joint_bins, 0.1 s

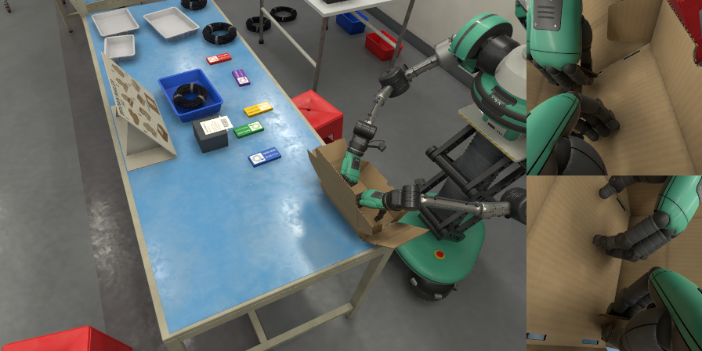R joints 49 27 -52 83 43 -53 -40, 613 -79 781, 44 -23 -87, 33 94 -9, 0, tips 14 40 125, 21 53 125, 4 53 126, -13 53 122, -27 52 110. L joints 47 20 -40 73 63 -68 -45, 564 53 767, 1 -1 -100, -34 94 -1, 56, tips 15 -10 124, 21 -82 125, 4 -82 125, -12 -84 122, -28 -86 109. Torso joints 235. Base. Camera 1191 566 1794, -26 -59 -76, -92 39 1

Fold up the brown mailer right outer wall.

120 126 129 133 103 131 148 0 128 128 128 128 128 128 128 128 128 128 128 128 128 128 128 128 128 128 128 128 128 128 147 128 128 128 128 128 128 128 128 128 128 128 128 128 128 128 128 128 128 128
